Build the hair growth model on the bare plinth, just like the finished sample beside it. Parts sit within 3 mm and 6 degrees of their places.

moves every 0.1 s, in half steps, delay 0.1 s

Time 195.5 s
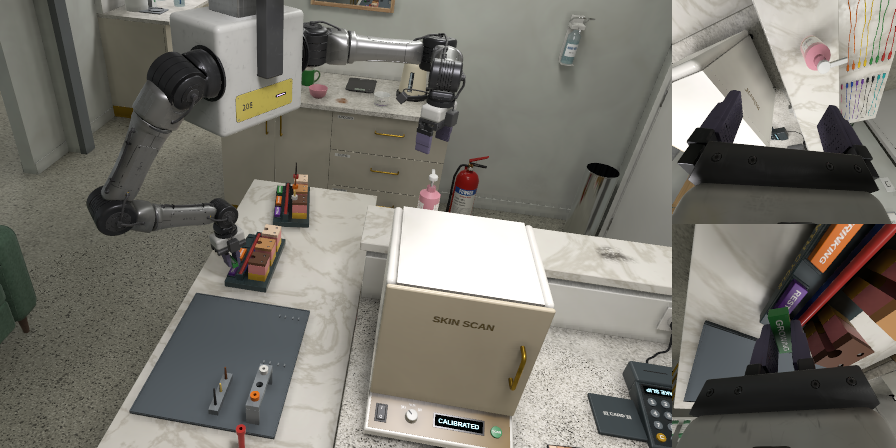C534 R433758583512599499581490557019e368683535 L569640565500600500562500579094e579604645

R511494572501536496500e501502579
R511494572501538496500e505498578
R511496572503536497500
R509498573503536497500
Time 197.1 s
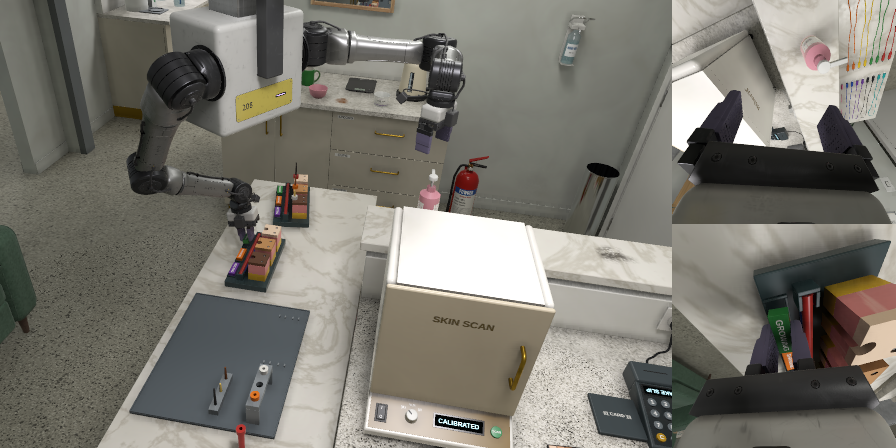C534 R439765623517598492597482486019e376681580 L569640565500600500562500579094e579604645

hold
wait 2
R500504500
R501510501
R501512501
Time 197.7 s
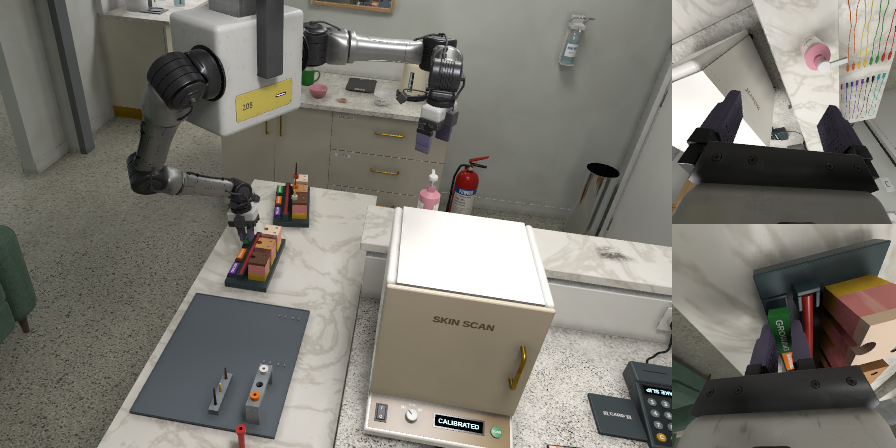C534 R439766623516598492597483486019e377682580 L569640565500600500562500579094e579604645

R501512501500502500500
R497508503
R496502507500500503500
R497500506504500510500
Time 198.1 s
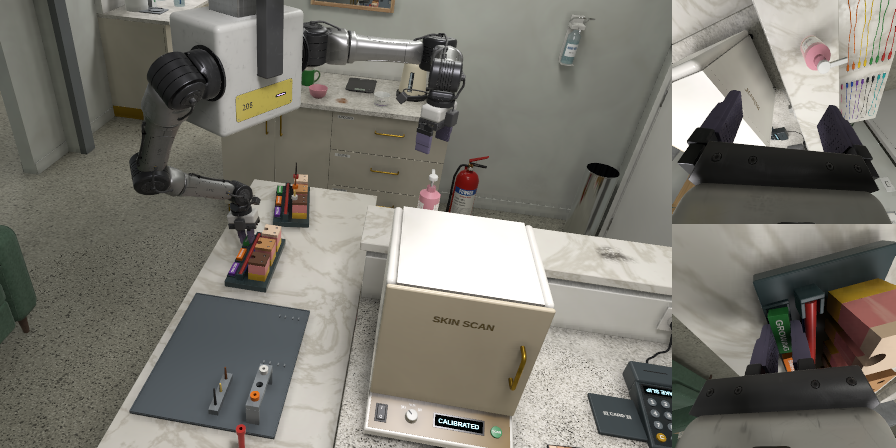C534 R439768624516598491597483485019e378682581 L569640565500600500562500579094e579604645

R499502501509500514500
R501506501512500517500
R501506501510500518500
R500506500507500513500
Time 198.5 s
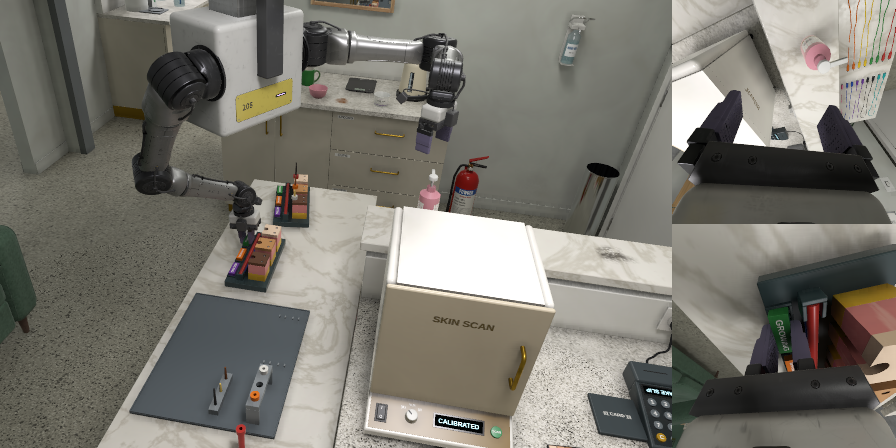C534 R439769624507600497599493485019e380682581 L569640565500600500562500579094e579604645

R501504499504500507500
hold
hold
R500502500
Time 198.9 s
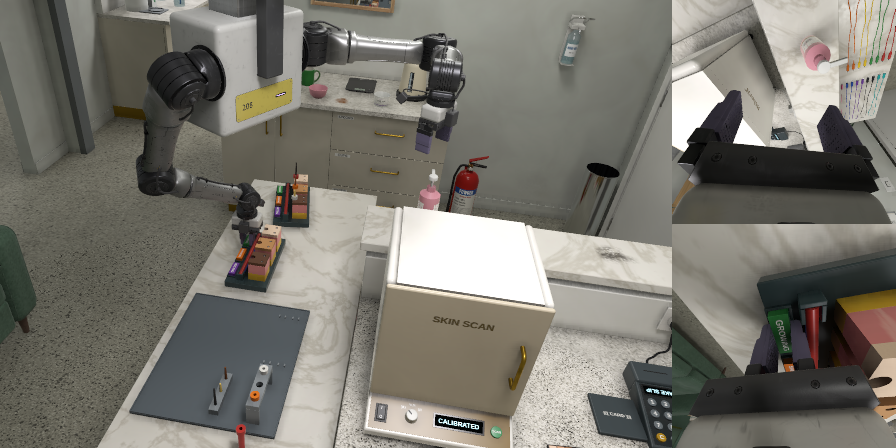C534 R439770624500600500599500485019e382683582 L569640565500600500562500579094e579604646

hold
hold
R500502500500500500510
R500502500500500500506
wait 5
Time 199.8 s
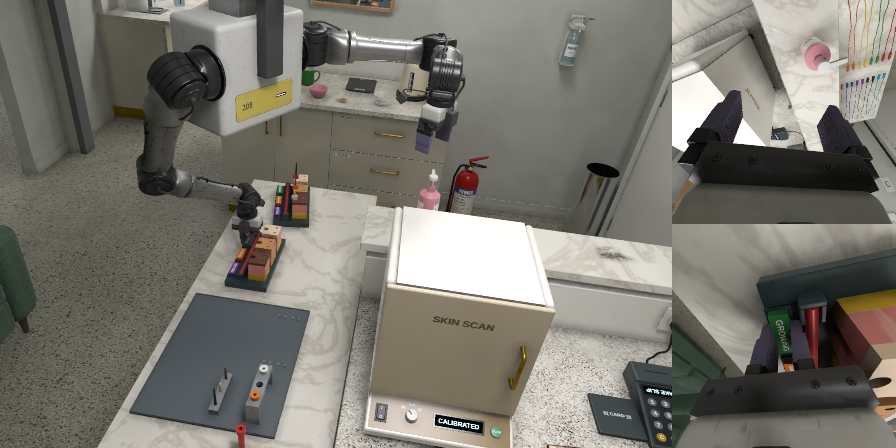C534 R439770624500600500599500485024e382683582 L569640565500600500562500579094e579604646

hold
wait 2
R500490500
R499476499e489498494
R500456494e477494492
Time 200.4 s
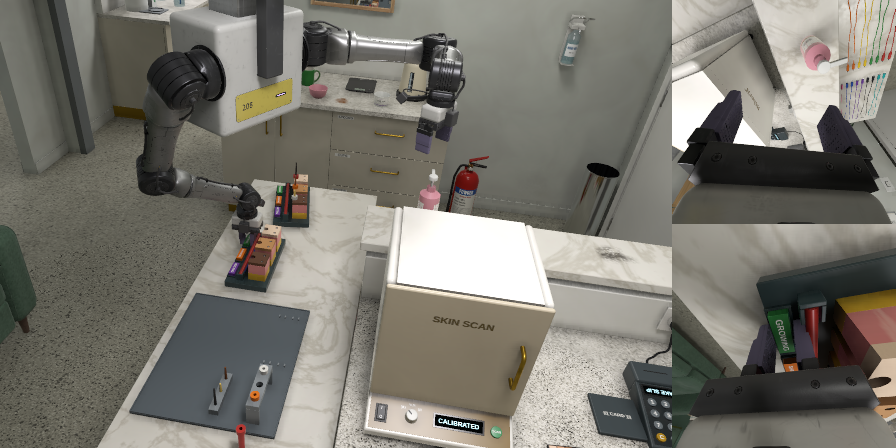C534 R439769624500600500599500485025e381683582 L569640565500600500562500579094e579604646

R504440484e469490492
R508432460e464492482
R513432435e464496468
R516446412e473502456
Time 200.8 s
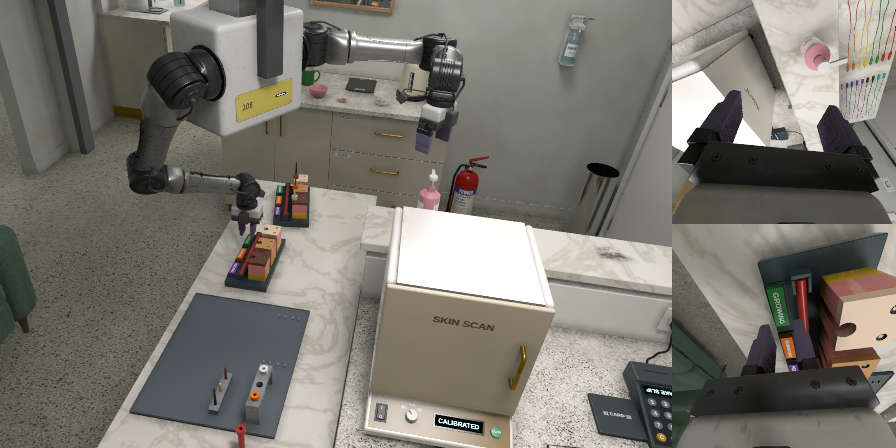C534 R440757620500600500599500485025e375681579 L569640565500600500562500579094e579604646

R519464401500500500511e482508449
R523480394e491512444
R523490394e497514441
R521494392e501514439
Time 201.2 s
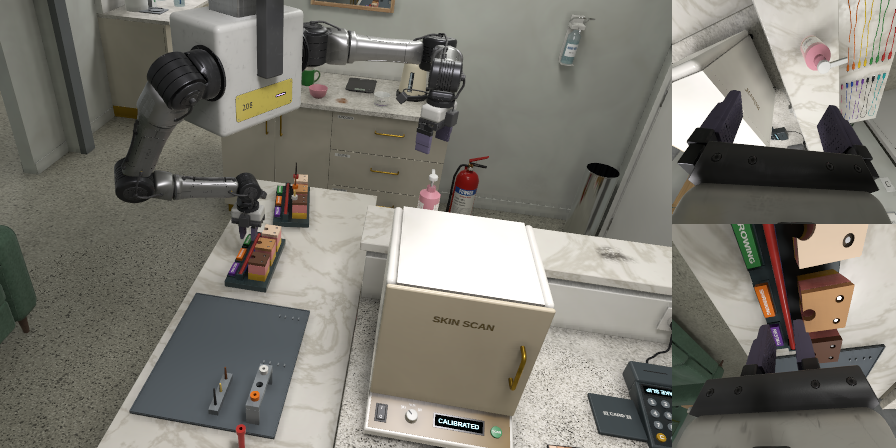C534 R444748599500600501599500485028e370682568 L569640565500600500562500579094e579604646

R521494392e502514438
R521494392e506512436
R521494392e509510436
R520494394e511508438
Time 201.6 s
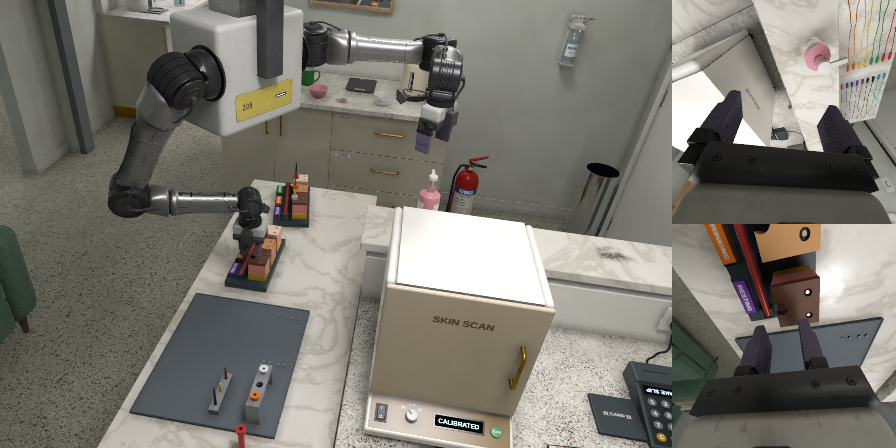C534 R449746572500600501599500485036e371686551 L569640565500600500562500579094e579604646

R521494395e511506438
R521494395e513504438
R523494394e515502436
R521494392e516500438
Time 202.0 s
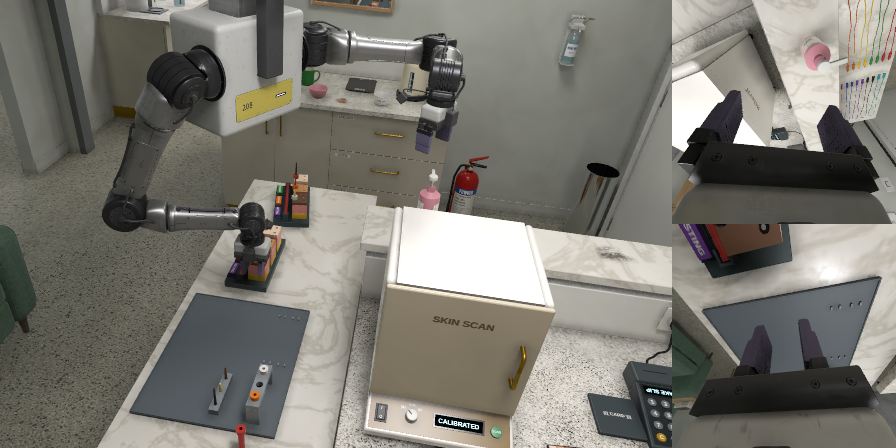C534 R454745549500600501599500485036e374687537 L569640565500600500562500579094e579604646

R521494392e516498438
R521494395e518496439
R521494395e519494440
R520494394e521492442
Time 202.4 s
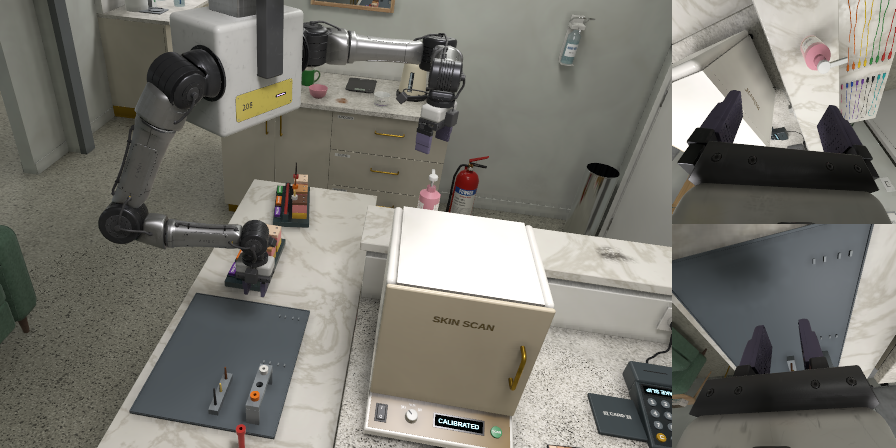C534 R458744528500600501599500485036e377686526 L569640565500600500562500579094e579604646

R520494394e523492445
R520494394e525490446
R521494395e528490446
R521498395e531490449
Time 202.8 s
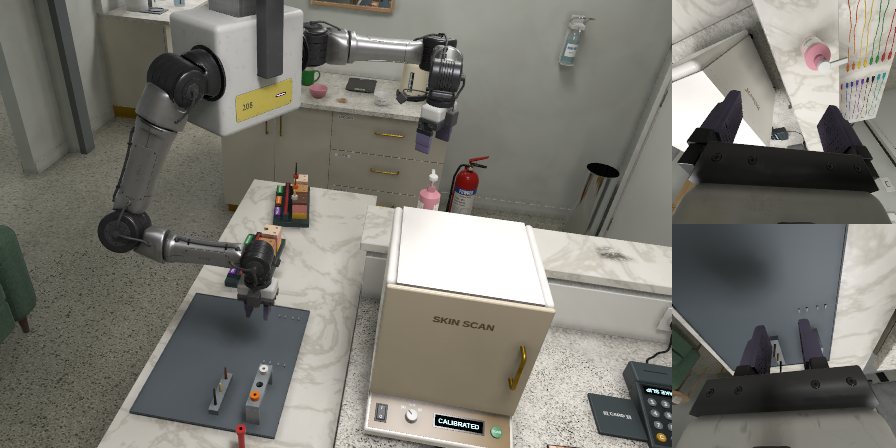C534 R463742505500600501599500485036e383684514 L569640565500600500562500579094e579604646

R520502399e533490454
R517510408e534490463
R515520422e534494471
R512528442e529498481
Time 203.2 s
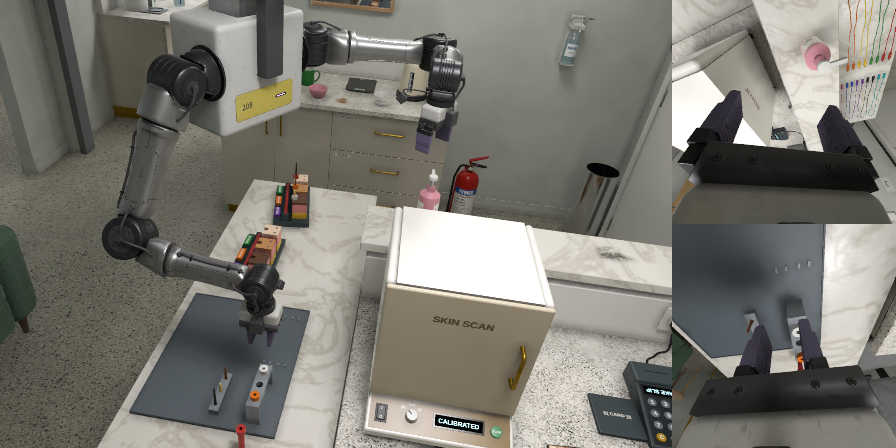C534 R468744480500600501599500485036e392682502 L569640565500600500562500579094e579604645

R508532463
R504526482
R500518494
R500510500
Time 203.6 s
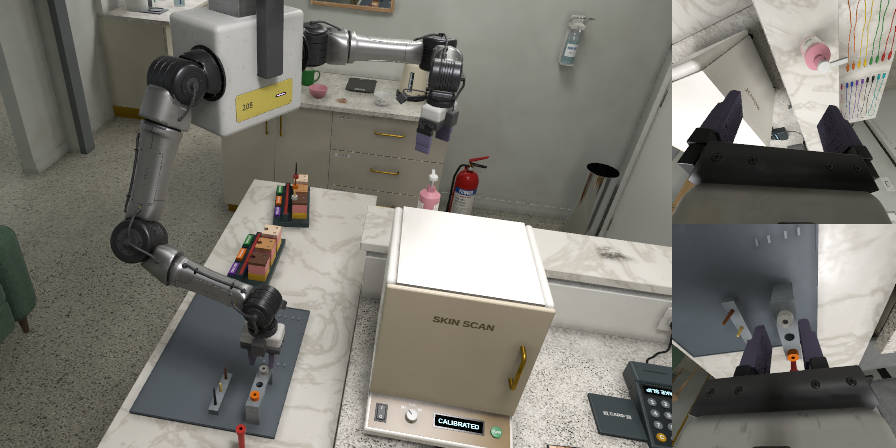C534 R469749473500600501599500485036e396682501 L569640565500600500562500579094e579604645

R500504500
hold
hold
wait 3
R500506500
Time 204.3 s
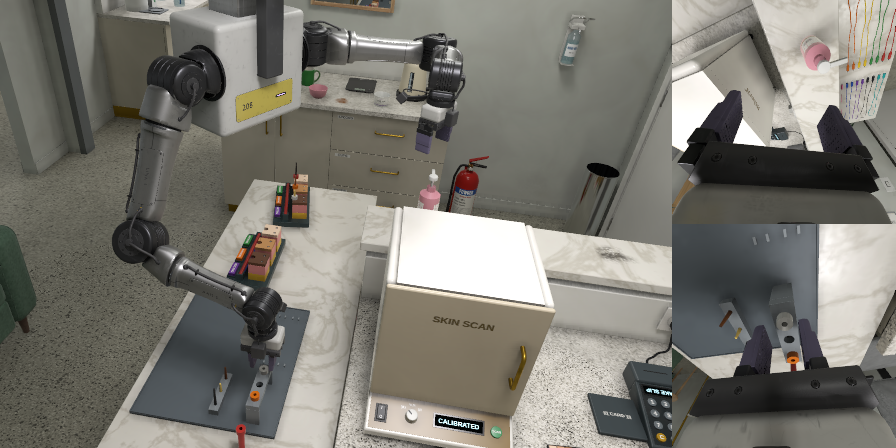C534 R469750473500600500599500485036e396683501 L569640565500600500562500579094e579604645

R501516501
R503526503
R501530501
R501524501
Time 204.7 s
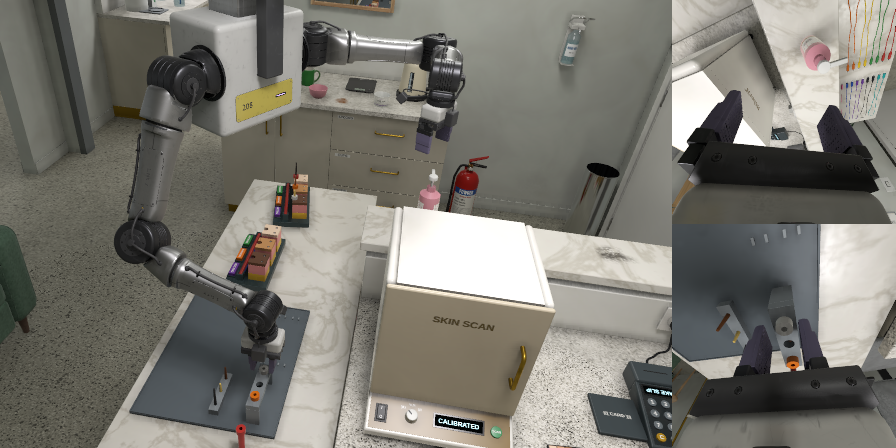C534 R470754473500600500599500485036e397683502 L569640565500600500562500579094e579604645

R499516501
hold
R500502500
R500500500499500499477
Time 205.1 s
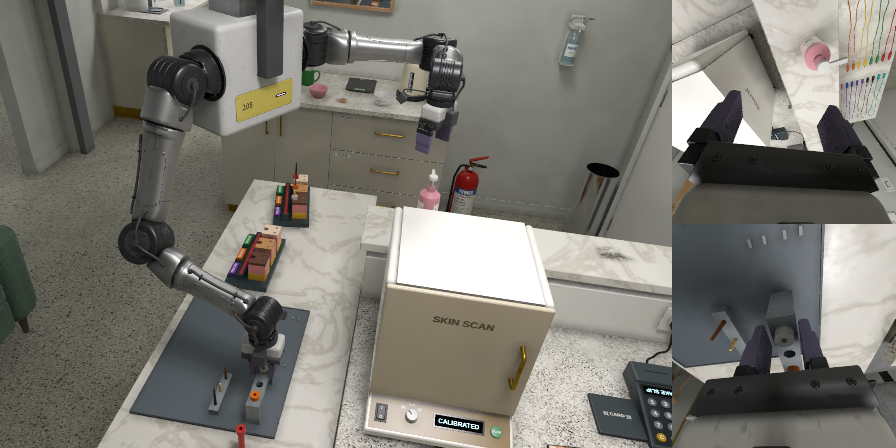C534 R470757473500600500599500485036e399684503 L569640565500600500562500579094e579604645

hold
hold
hold
hold
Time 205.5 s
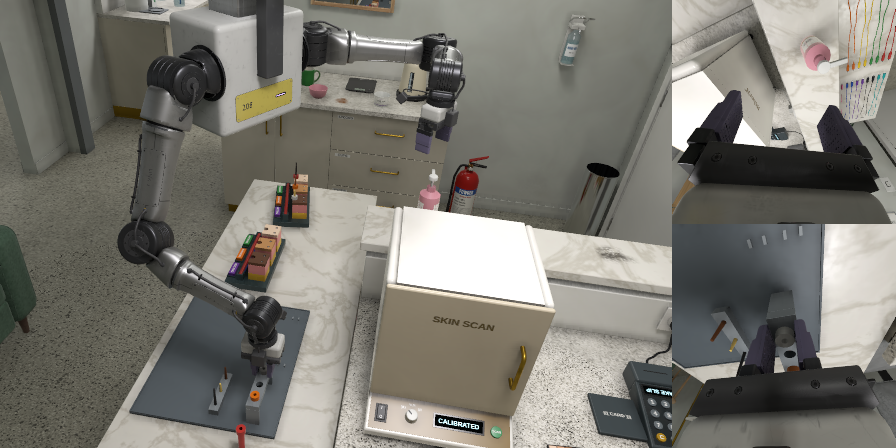C534 R470758474500600500599500485023e398684503 L569640565500600500562500579094e579604645

R500500500
hold
hold
R500490500
R500476500
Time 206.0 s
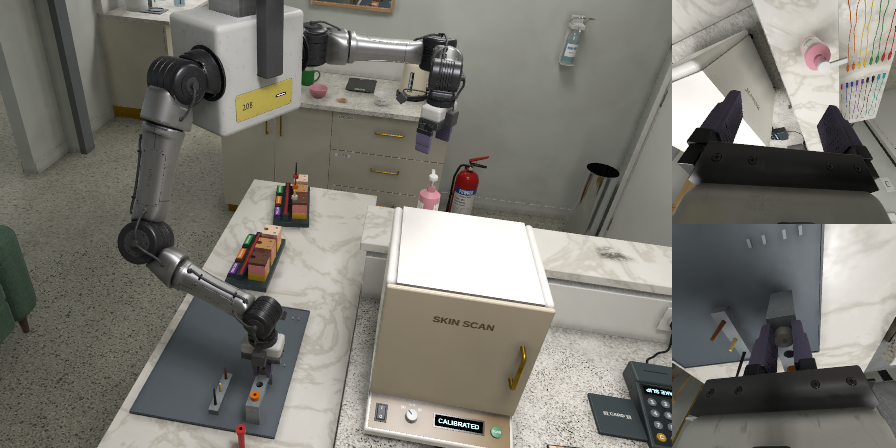C534 R470758473500600500599500485021e398684503 L569640565500600500562500579094e579604645

R499454504
R499438516
R492444548
R484458582
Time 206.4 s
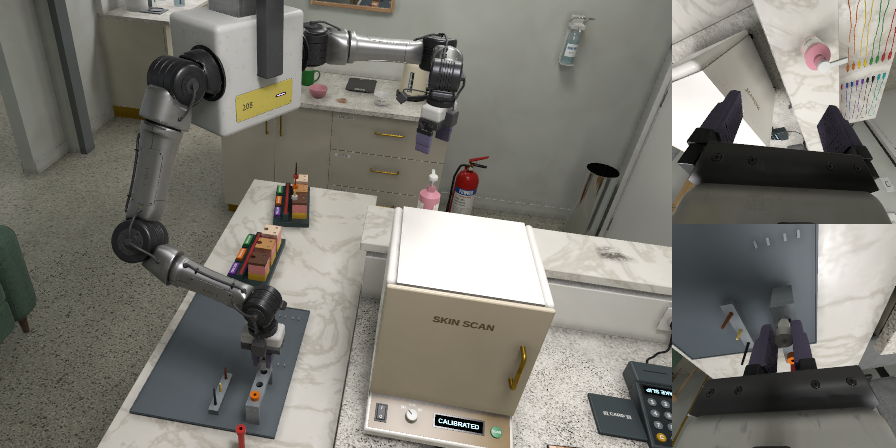C534 R470748475501600499599499485021e394683502 L569640565500600500562500579094e579604646

R479474605e459504533
R479484611501500501500
R480490609
R481494611
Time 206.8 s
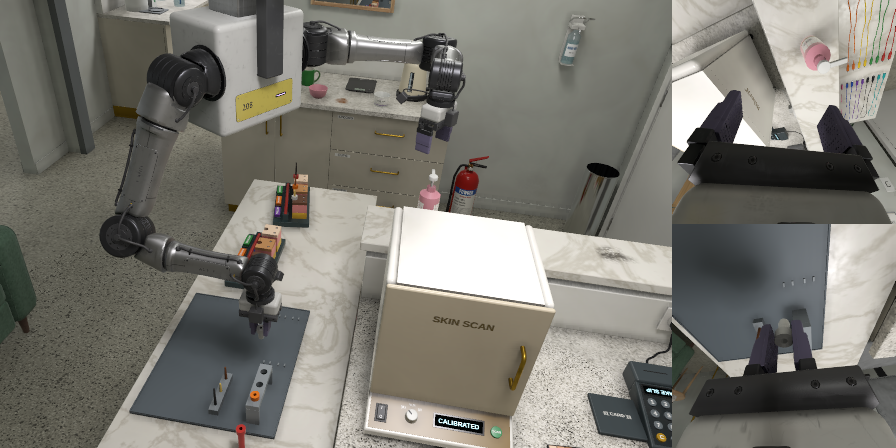C534 R465741495500600500599500485021e385683509 L569640565500600500562500579094e579604646

R480496609
R480494609
R480494609
R480496609e479506553
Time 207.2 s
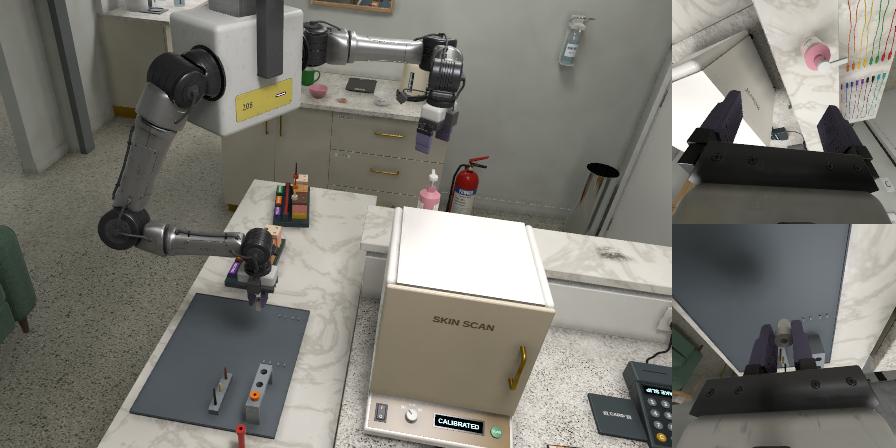C534 R460739523500600500599500485021e378686525 L569640565500600500562500579094e579604645

R479496608
R479494608
R480494609
R481494608
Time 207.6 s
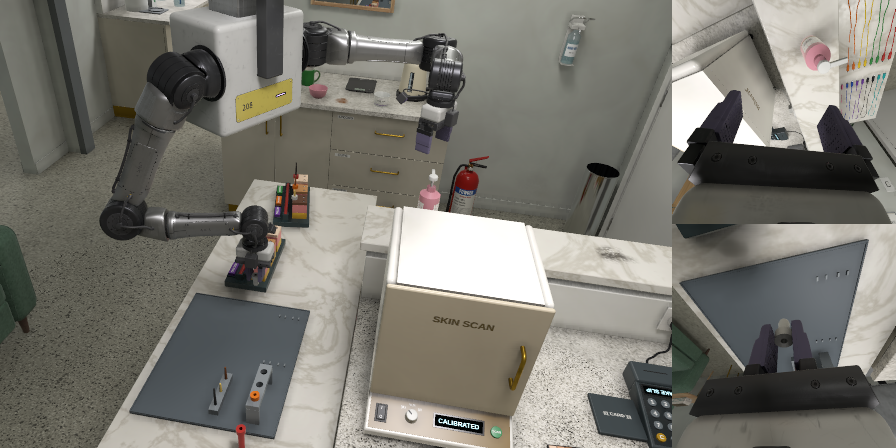C534 R456738547500600500599500485021e374687538 L569640565500600500562500579094e579604645

R479498608e488496561
R480500606e491494558
R481506596e492494557
R484514585e495494551
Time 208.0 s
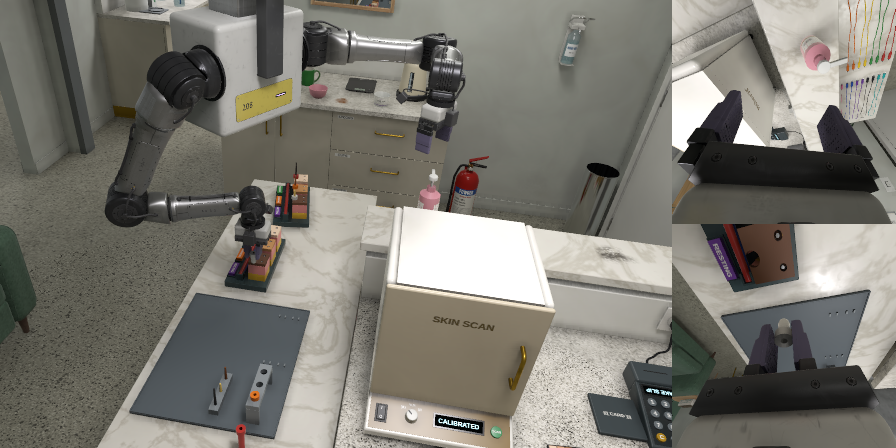C534 R452738567500600500599500485021e372686549 L569640565500600500562500579094e579604645

R488522564e499496535
R492526543
R496524521
R499518507
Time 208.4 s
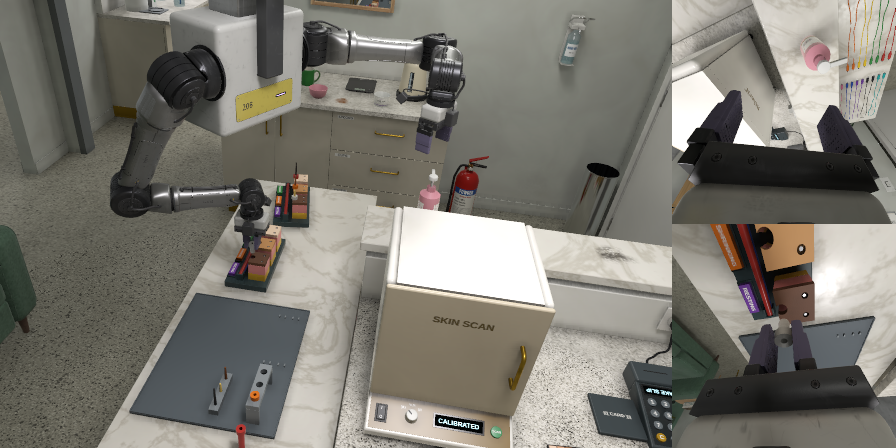C534 R449742582500600500599500485021e372685557 L569640565500600500562500579094e579604645

R500510500
hold
hold
hold
hold
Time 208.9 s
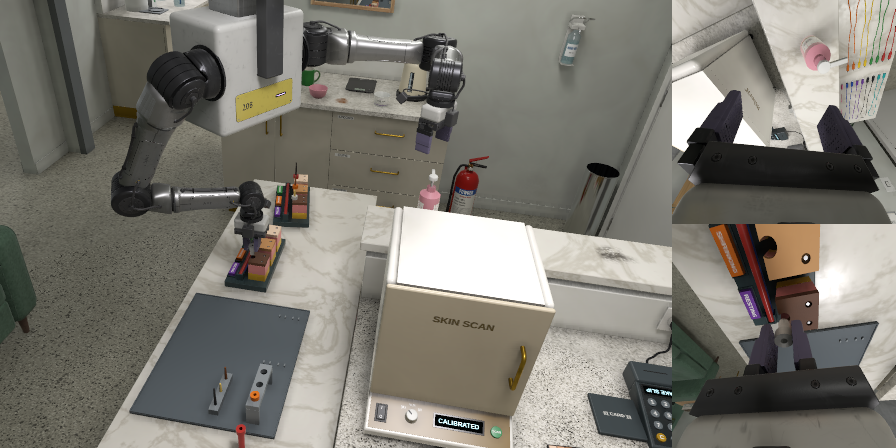C534 R449745583500600500599500485021e372685558 L569640565500600500562500579094e579604646

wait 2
R500506500501500501500
R501512499
R501516499
R500520500
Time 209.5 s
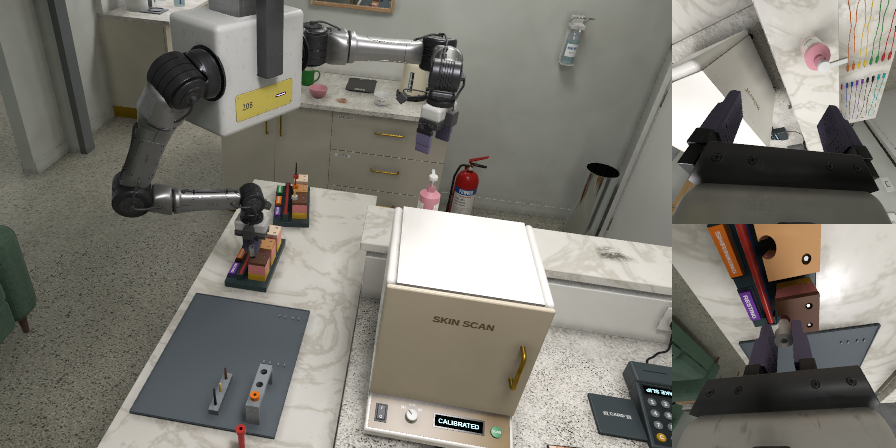C534 R449746583499600501599501485021e372686557 L569640565500600500562500579094e579604646

R500524500
R500528500
R500524500
R499516499
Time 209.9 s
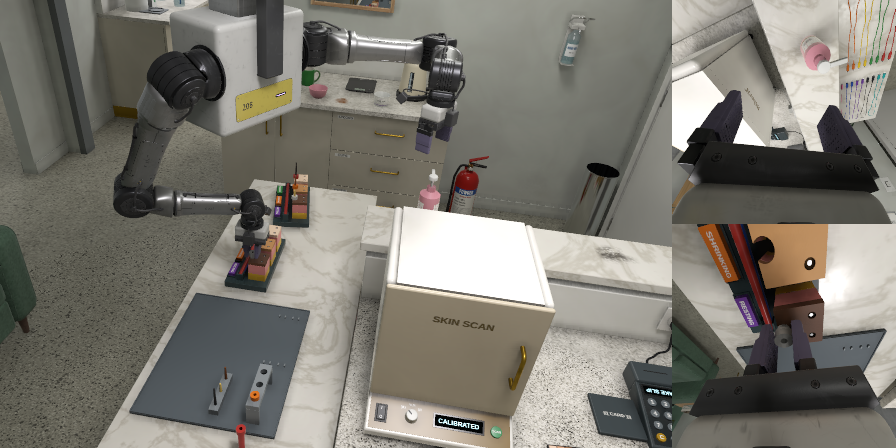C534 R449752583499600501599501485021e373686558 L569640565500600500562500579094e579604646

hold
hold
hold
hold
R500502500
hold
hold
R500502500500500500511
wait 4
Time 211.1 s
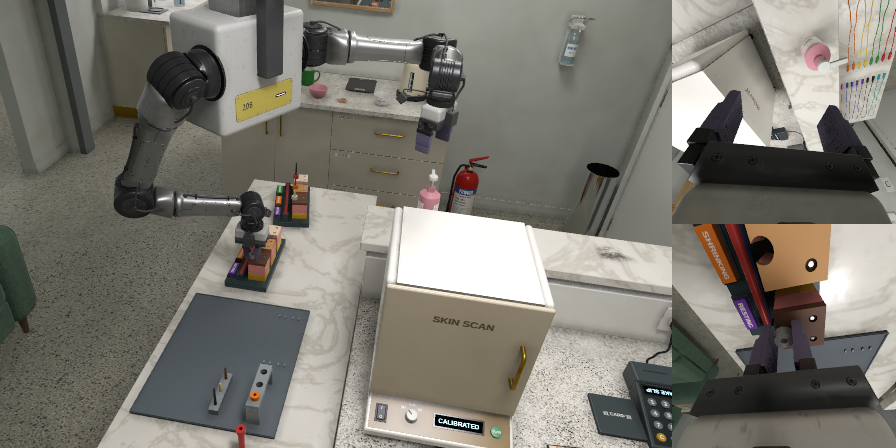C534 R449753583500600501599500485021e374686558 L569640565500600500562500579094e579604646

hold
hold
hold
R500490500
R500478497
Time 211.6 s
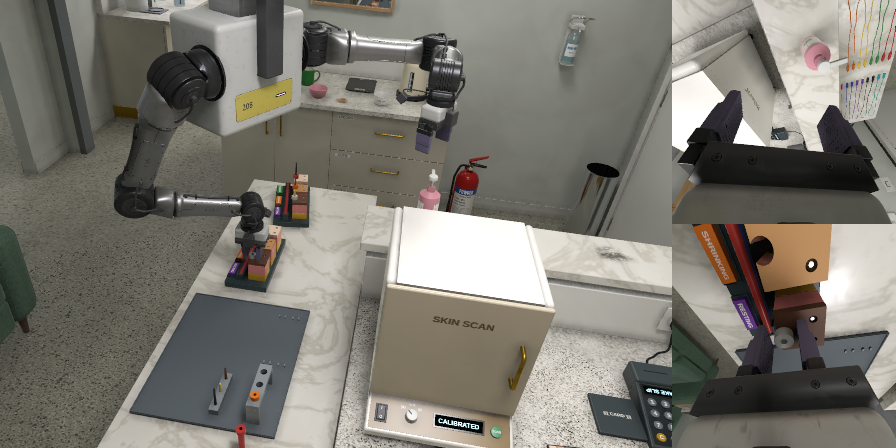C534 R449753583499600501599501485032e374686558 L569640565500600500562500579094e579604646

R500466486e494500489
R504458467e494500477
R509462439e497502463
R513474415500500500504e499502449
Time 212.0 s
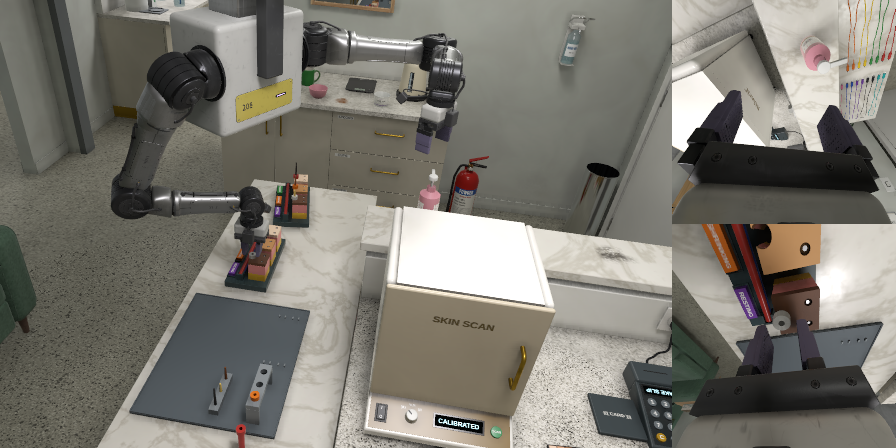C534 R449746579500600501599501485032e372686555 L569640565500600500562500579094e579604646

R514486399e502504441
R514492397e505502438
R513498398e506500436
R514500397e509498436
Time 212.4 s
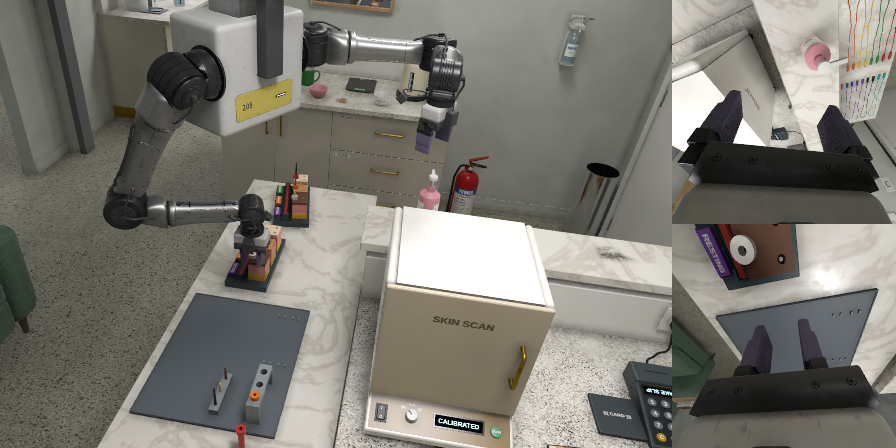C534 R452742559499600501599501485036e373686543 L569640565500600500562500579094e579604646

R516500395e511496438
R514500397e511494440
R514500397e511492440
R512500397e512492442
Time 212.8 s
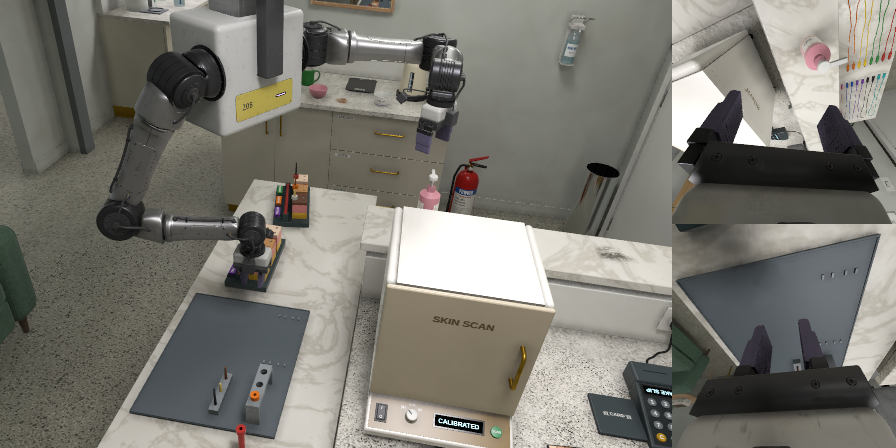C534 R455742536500600501599501485036e375686529 L569640565500600500562500579094e579604646

R514500397e514490443
R514502397e516490446
R514500397e518488447
R513500398e519488449
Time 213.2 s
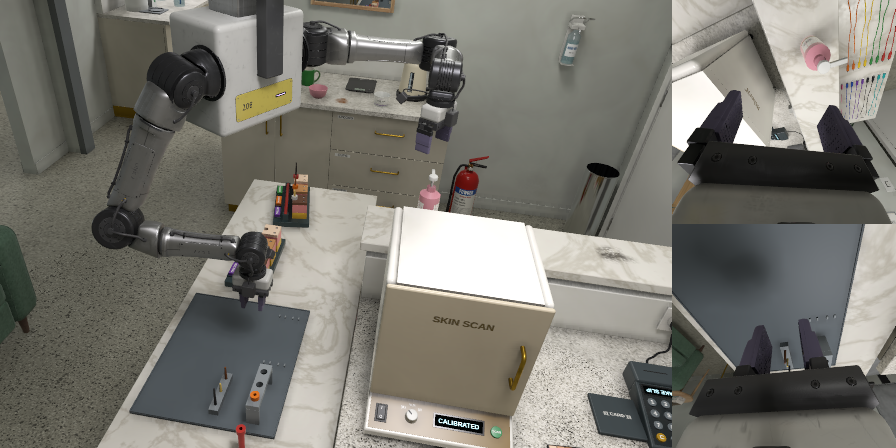C534 R458742513499600501599501485036e378683516 L569640565500600500562500579094e579604646

R514500397e522488452
R514500397e525488454
R513500398499500499500e526486456
R513500398
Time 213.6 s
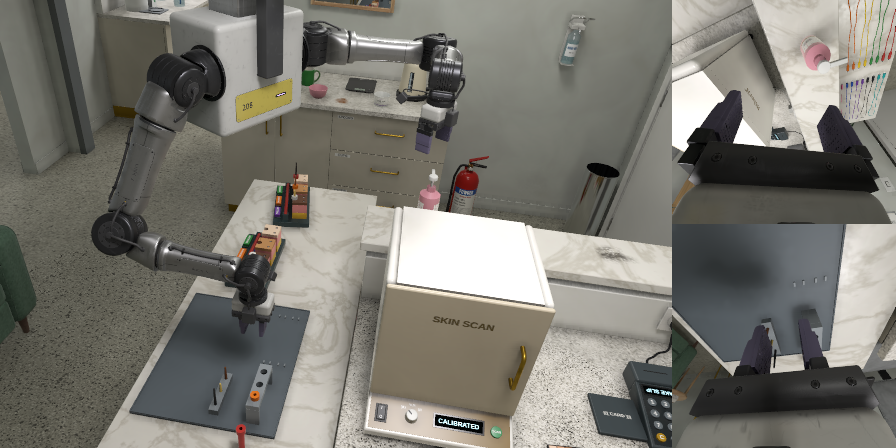C534 R462742490499600501599501485036e383681506 L569640565500600500562500579094e579604646

R514504399
R514506402
R512510414
R509516425
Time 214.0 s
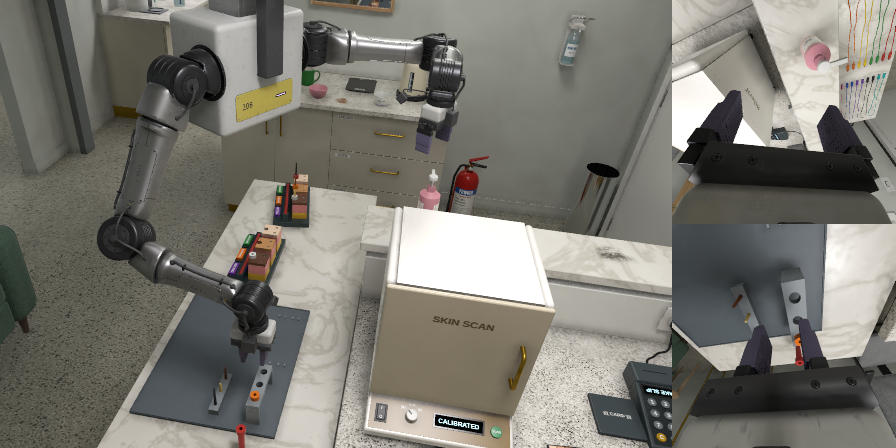C534 R465743468500600501599500485036e391678497 L569640565500600500562500579094e579604646

R508522446
R507526462
R503524480
R501516493
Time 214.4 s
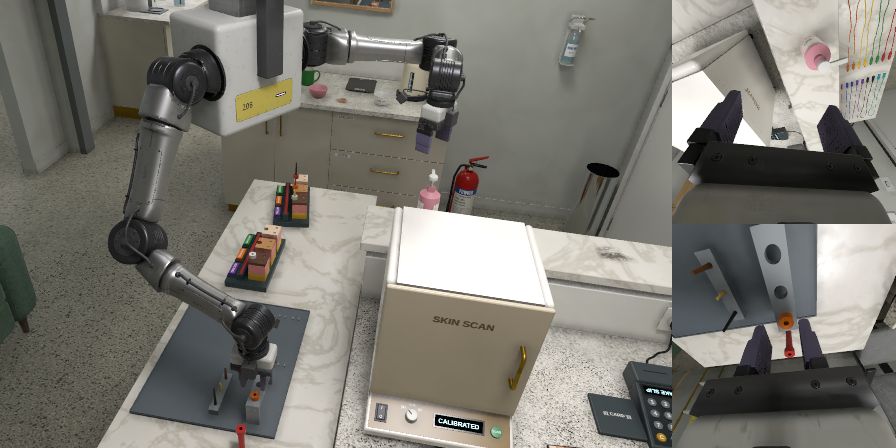C534 R467748455500600501599500485036e398678493 L569640565500600500562500579094e579604645

R499508499
hold
hold
hold
hold
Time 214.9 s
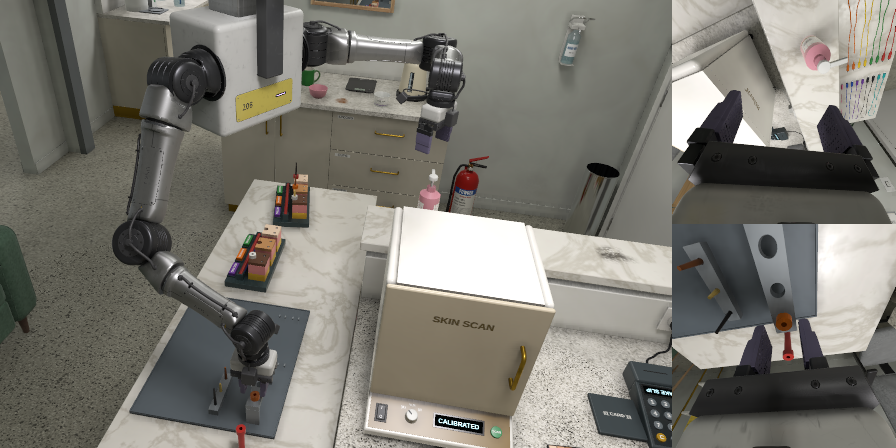C534 R467750454500600500599500485036e400678493 L569640565500600500562500579094e579604645

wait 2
R500508500
R500518500
R501528501
R500532500
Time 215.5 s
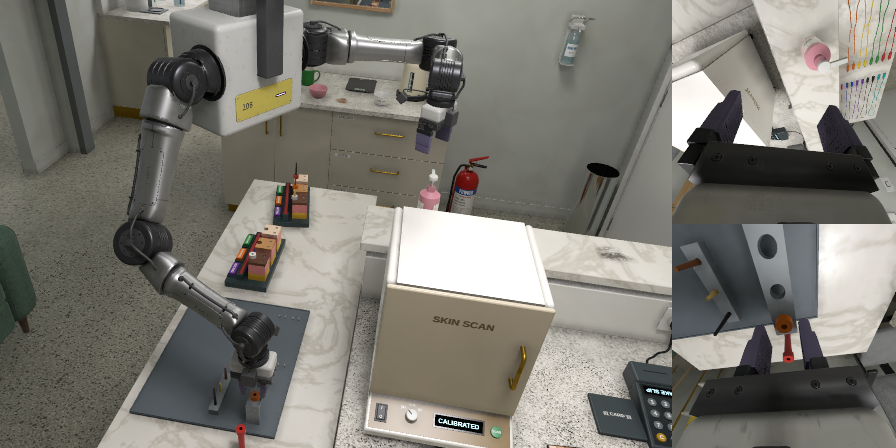C534 R467753454500600500599500485036e401679494 L569640565500600500562500579094e579604646

R500526500
R500516500
hold
hold
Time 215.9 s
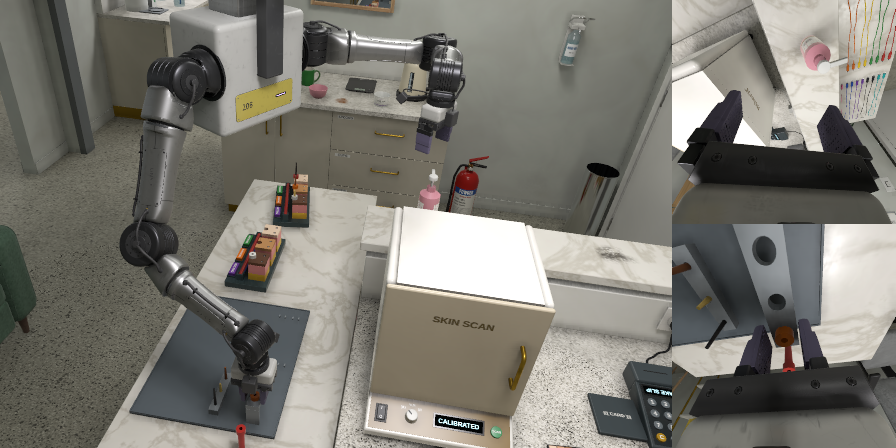C534 R467757454500600500599500485036e403680495 L569640565500600500562500579094e579604646

R499500499500500500477
R499500499
hold
hold
hold
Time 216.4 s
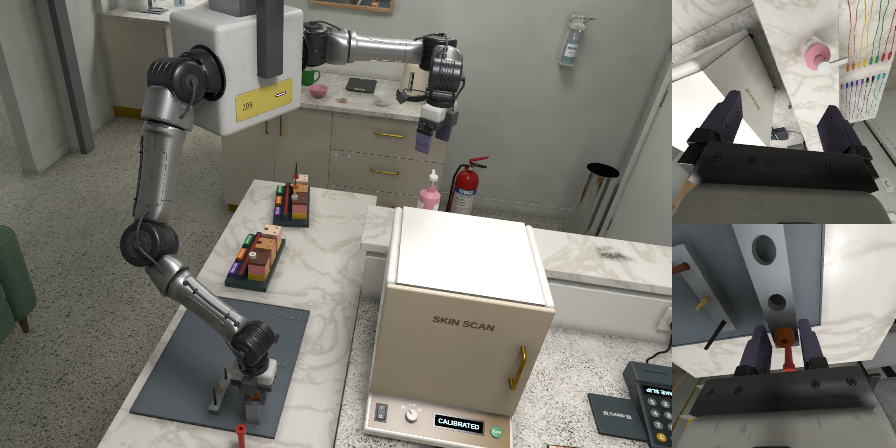C534 R467758454500600500599500485036e403680495 L569640565500600500562500579094e579604646

hold
hold
hold
R500500500500500500492
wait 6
R500490500
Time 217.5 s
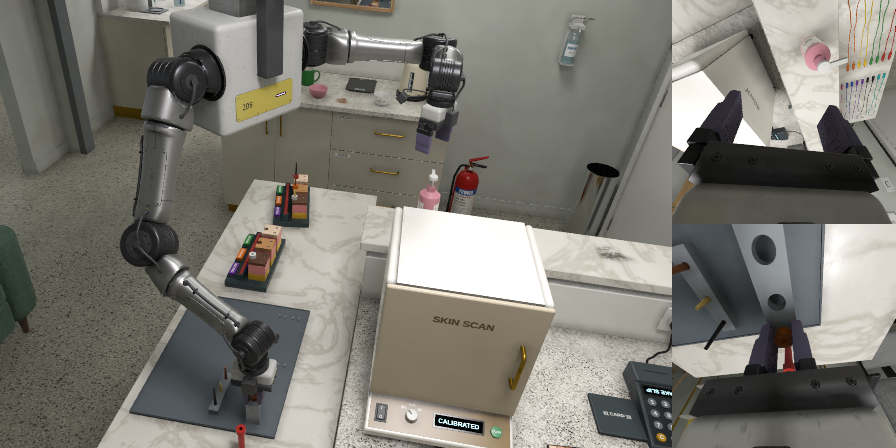C534 R467758454500600500599500485021e403679495 L569640565500600500562500579094e579604646

R500476500
R500456500
R500440503
R497432525
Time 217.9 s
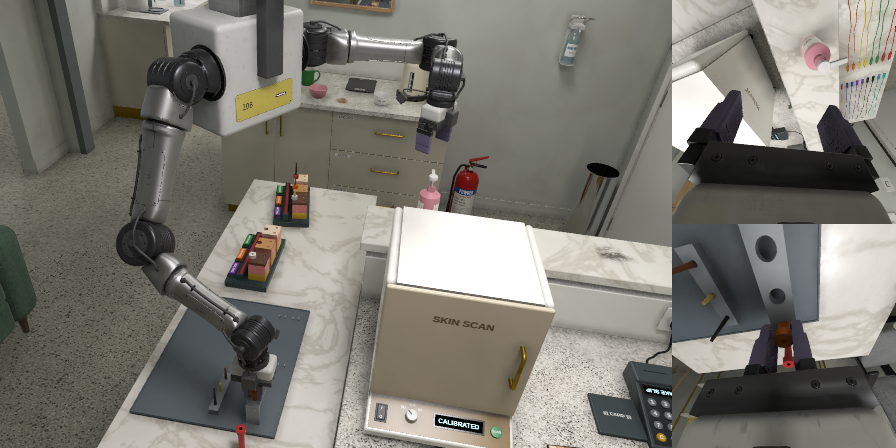C534 R467752454500600500599500485021e401679494 L569640565500600500562500579094e579604646

R495434554e452490501
R491452581
R491472598
R490488608
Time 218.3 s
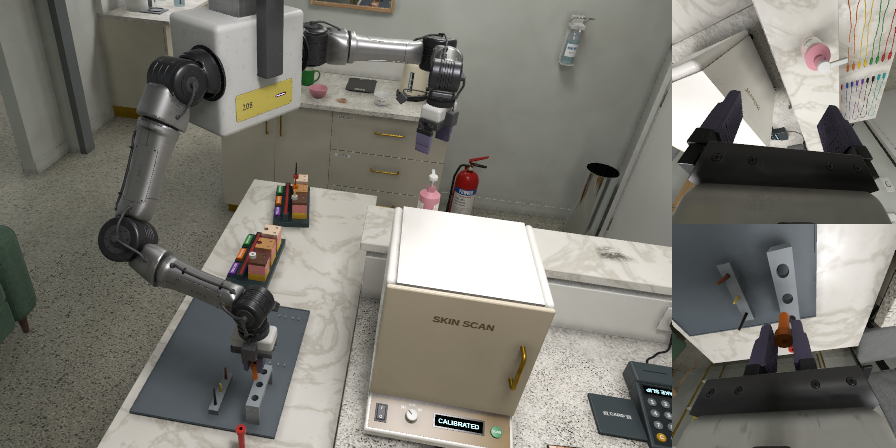C534 R466739464500600500599500485021e391677494 L569640565500600500562500579094e579604646

R490494608
R490496608
R490496608
R490496608
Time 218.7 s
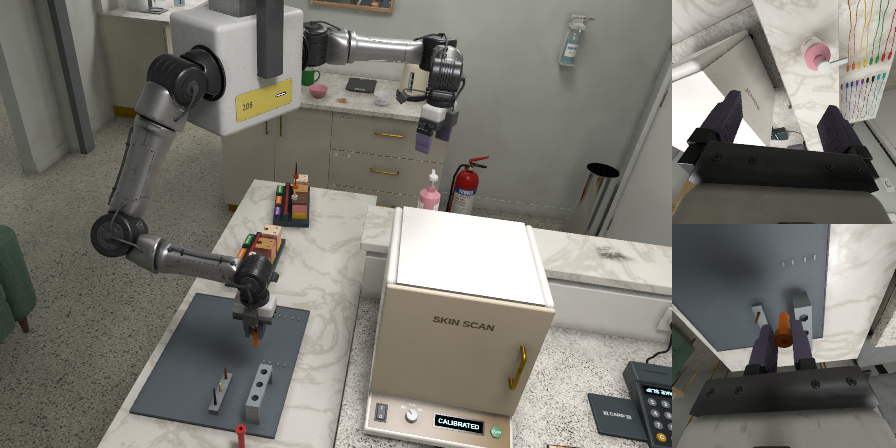C534 R463736488500600500599500485021e383680503 L569640565500600500562500579094e579604646

R491496606501500501500
R491496606e488514544
R491496606
R488496606
